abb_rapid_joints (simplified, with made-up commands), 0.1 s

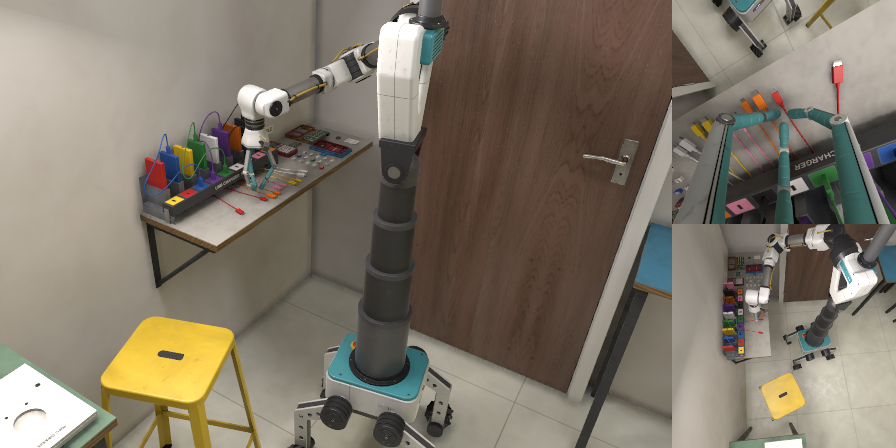R joints 51 41 -81 107 57 -83 45, 496 -150 864, 0 0 -100, 93 36 0, 13, tips 0 -12 200, 11 6 200, -11 7 199. Torso joints 521. Base. Camera -278 1327 1737, 27 -81 -52, -94 -34 4
MoveAbsJ [51.4,40.8,-81.1,107.2,57.1,-82.7,45.4], v10, fine, tool0;
g_MoveTo 12.9;
Set_thumb [0.0,-12.5,199.8];
Set_index [11.2,6.4,199.7];
Set_middle [-11.4,6.8,199.4];
Set_torso [521.0];
Set_base [0.0,0.0,0.0];

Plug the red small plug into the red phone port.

MoveAbsJ [50.4,39.9,-82.6,104.6,55.7,-80.1,45.6], v150, fine, tool0;
g_MoveTo 13.0;
Set_thumb [0.0,-12.6,199.8];
Set_index [11.4,6.7,199.9];
Set_middle [-11.4,6.9,199.4];
Set_base [-0.1,0.1,0.0];
